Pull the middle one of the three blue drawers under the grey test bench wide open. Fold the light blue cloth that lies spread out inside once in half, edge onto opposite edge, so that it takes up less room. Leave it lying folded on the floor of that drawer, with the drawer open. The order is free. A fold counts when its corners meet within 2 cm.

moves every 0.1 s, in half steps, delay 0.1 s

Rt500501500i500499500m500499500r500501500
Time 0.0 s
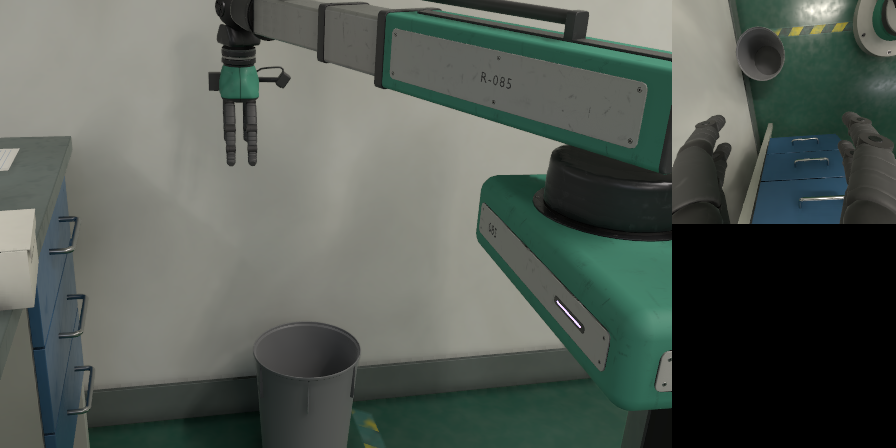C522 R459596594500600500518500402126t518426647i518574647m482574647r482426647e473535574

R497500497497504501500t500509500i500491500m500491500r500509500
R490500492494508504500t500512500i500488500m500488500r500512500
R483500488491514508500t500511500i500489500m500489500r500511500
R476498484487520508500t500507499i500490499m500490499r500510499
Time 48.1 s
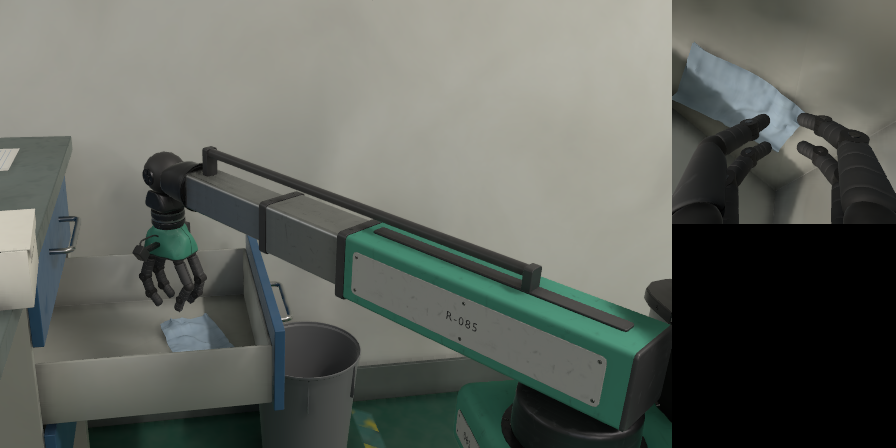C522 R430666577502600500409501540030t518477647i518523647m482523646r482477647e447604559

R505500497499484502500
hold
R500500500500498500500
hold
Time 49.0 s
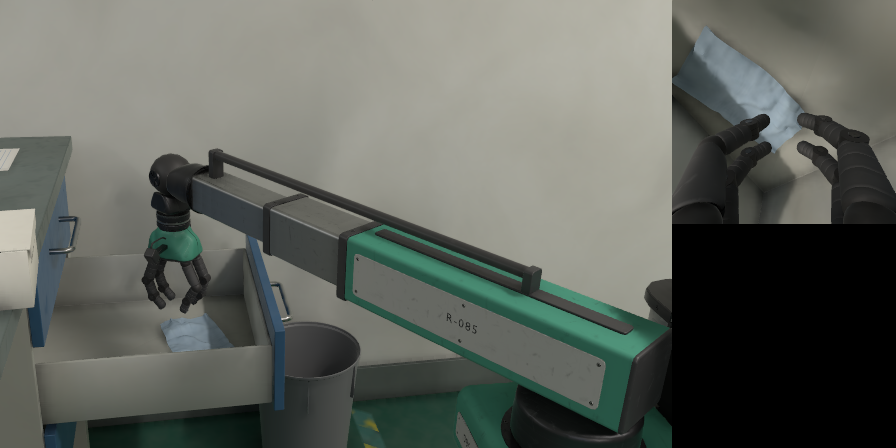C522 R431667577500600500404500528030t518477647i518523647m482523646r482477647e449605559

R500552500e501544498
R500554500e501544498
R500548500e501544498
R500536500e501536498
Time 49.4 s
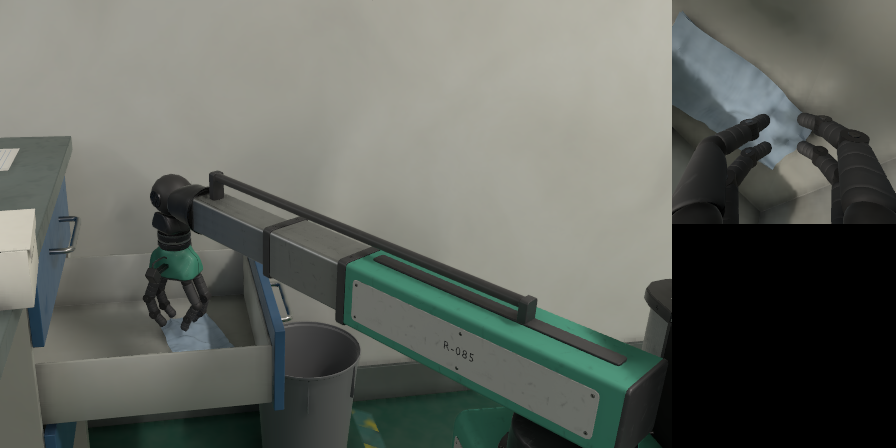C522 R431677577500600500404500528030t518477647i518523647m482523646r482477647e449615559

hold
R500502500
hold
hold
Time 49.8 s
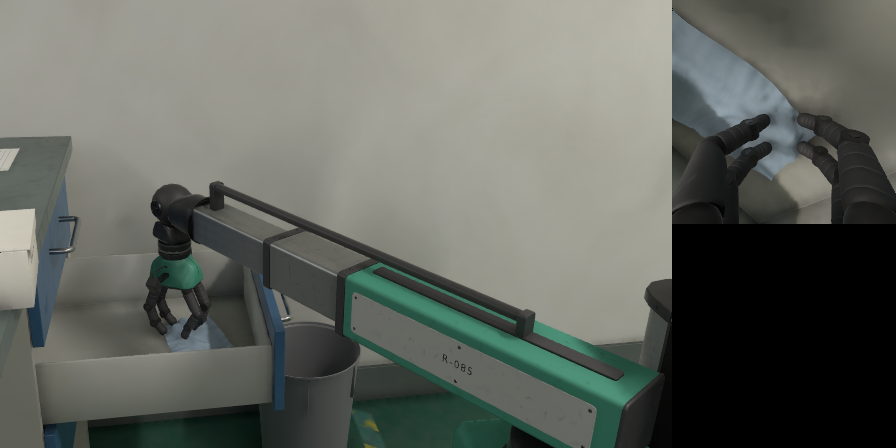C522 R431681577500600500404500528030t518477647i518523647m482523646r482477647e449619559

Rt500499500
hold
hold
Rm500501501
hold
hold
R500504500
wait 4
Rt500505500i500496500m500496500r500504500
hold
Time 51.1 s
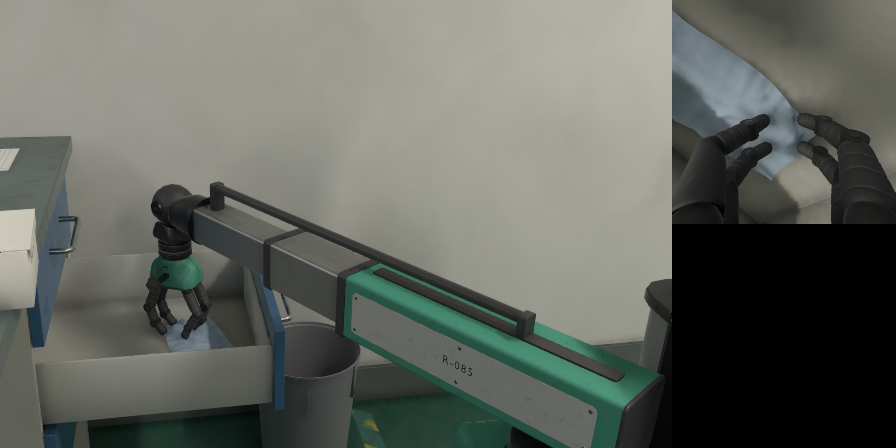C522 R431681576500600500404500528030t518477646i518523646m482523646r482477646e449619559

Ri500496500r500504500
Rt500504501i500496501m500497501r500504501
Rm500497501
Rt500504501i500497501m500497501r500503501
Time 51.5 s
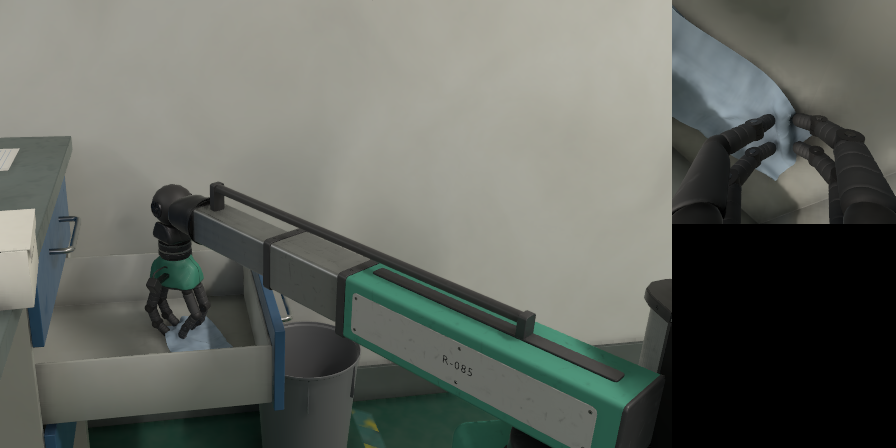C522 R431681576500600500404500528017t518484646i518517646m482517646r482483646e449620559

Rt500504500i500496500m500497500r500504500
Rt500504500i500496500m500497500r500504500
Rt500504501i500496501m500497501r500504501
Rt500503501i500497501r500503501
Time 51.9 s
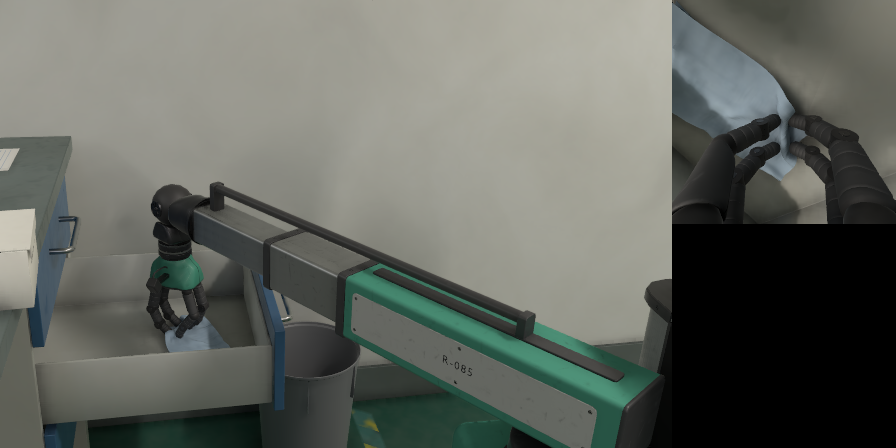C522 R431681576500600500404500528006t518490646i518512646m482513645r482488646e449620559

Rt500503501i500497501m500497501r500503501
Rt500504501i500496501m500497501r500504501
Rt500499500i500495500m500496500r500504500
Rt500499500i500500499m500496500r500505500
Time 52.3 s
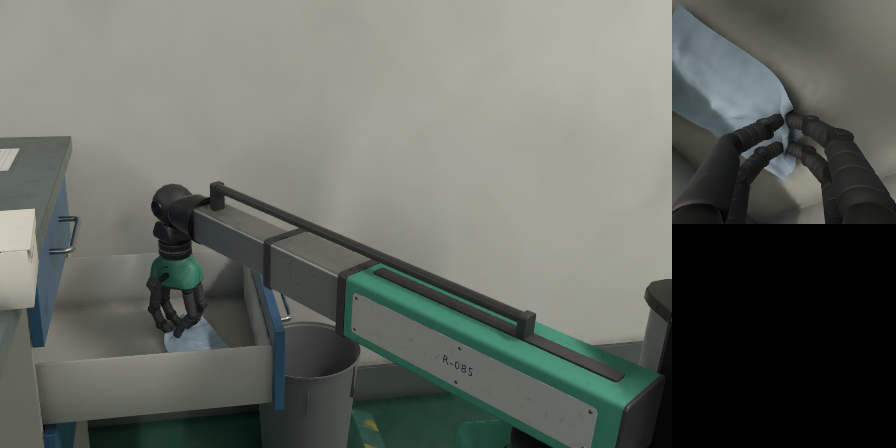C522 R431681576500600500404500528000t518494647i518510647m482509646r482492647e449619559

Rm500495500r500505500
Rt500503499i500496499m500498499r500503499
Rt500506498i500490497m500493497r500508497
Rt500509496i500486494m500488494r500513494
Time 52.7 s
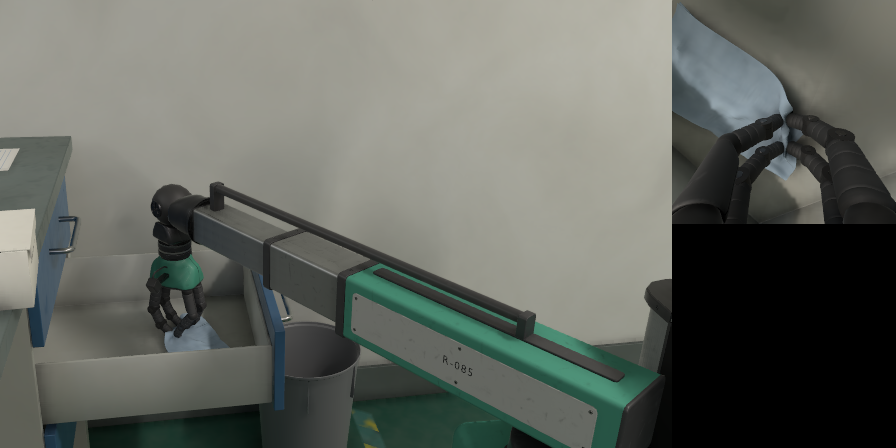C522 R431681576500600500404500528000t518493646i518509646m482509646r482493646e449620559

Ri500485494m500487495r500513494
hold
Rm500487495
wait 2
R500502500502500507500
R502502501506500515500
R503500499506500519500
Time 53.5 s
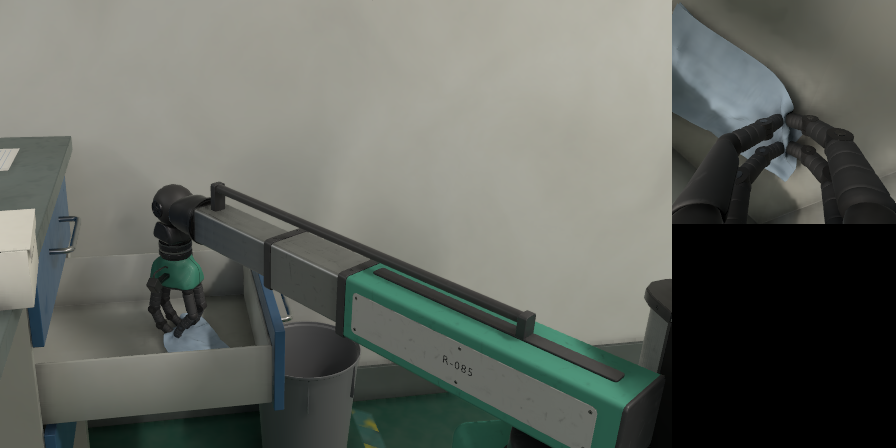C522 R431681576498600501404498528000t518493646i518509646m482509646r482493646e450620559

R503498499506500521500
R504496499506500521500
R506492500506500521500
R506490500508500522500
